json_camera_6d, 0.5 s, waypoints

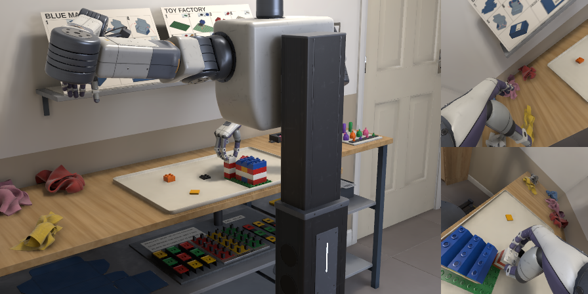R 32 31 1983, 4 96 26, -79 19 -58, 33, tips 14 20 124, 22 68 125, 5 68 125, -10 43 56, -22 42 51. L -369 -143 1515, 3 96 27, 59 20 -78, 96, tips 15 12 123, 21 -106 124, 4 -106 125, -13 -107 122, -28 -104 102. Base. Camera 658, -3 -96 -27
{"right": {"position": [0.032, 0.031, 1.983], "rotation": [0.608, 0.184, -0.772, -0.793, 0.188, -0.579], "gripper": 0.033, "thumb": [0.014, 0.020, 0.124], "index": [0.022, 0.068, 0.125], "middle": [0.005, 0.068, 0.125], "ring": [-0.010, 0.043, 0.056], "little": [-0.022, 0.042, 0.051]}, "left": {"position": [-0.369, -0.143, 1.515], "rotation": [0.808, -0.178, 0.561, 0.588, 0.203, -0.783], "gripper": 0.096, "thumb": [0.015, 0.012, 0.123], "index": [0.021, -0.106, 0.124], "middle": [0.004, -0.106, 0.125], "ring": [-0.013, -0.107, 0.122], "little": [-0.028, -0.104, 0.102]}, "base": [0.000, 0.000, 0.000]}

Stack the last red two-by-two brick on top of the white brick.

{"right": {"position": [0.061, -0.019, 2.073], "rotation": [0.198, 0.256, -0.946, -0.980, 0.079, -0.183], "gripper": 0.052, "thumb": [0.015, 0.013, 0.124], "index": [0.024, 0.080, 0.125], "middle": [0.006, 0.080, 0.125], "ring": [-0.010, 0.041, 0.064], "little": [-0.022, 0.040, 0.057]}, "left": {"position": [-0.368, -0.143, 1.515], "rotation": [0.808, -0.178, 0.561, 0.588, 0.203, -0.783], "gripper": 0.096, "thumb": [0.015, 0.012, 0.123], "index": [0.021, -0.106, 0.124], "middle": [0.004, -0.106, 0.125], "ring": [-0.013, -0.107, 0.122], "little": [-0.028, -0.104, 0.102]}, "base": [0.000, 0.000, 0.000]}
